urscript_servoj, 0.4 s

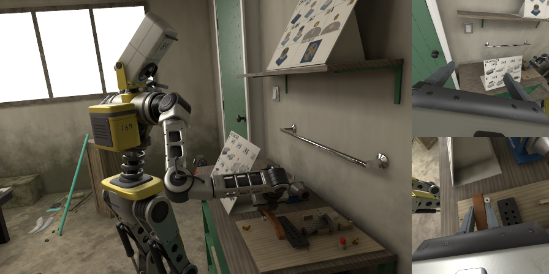R joints -41 29 55 96 -90 91 -90, 184 -478 88, 42 51 -75, 75 -66 -2, 23. L joints 35 52 19 117 -73 86 -23, 402 257 519, 51 -80 -30, -86 -49 -14, 110. Torso joints 467. Base. Camera -574 -920 552, 72 65 -21, 65 -75 -9
servoj([-0.7210, 0.5016, 0.9608, 1.6676, -1.5742, 1.5808, -1.5773]) # right
rq_move(201) # right
servoj([0.6151, 0.8995, 0.3264, 2.0416, -1.2751, 1.4957, -0.3936]) # left
rq_move(0) # left
set_torso([0.467])
set_base([0.000, 0.000, 0.0000])

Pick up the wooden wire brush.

servoj([-0.6477, 0.7130, 0.9700, 1.7563, -1.5523, 1.6129, -1.2303]) # right
rq_move(255) # right
set_base([0.000, 0.000, -0.0001])
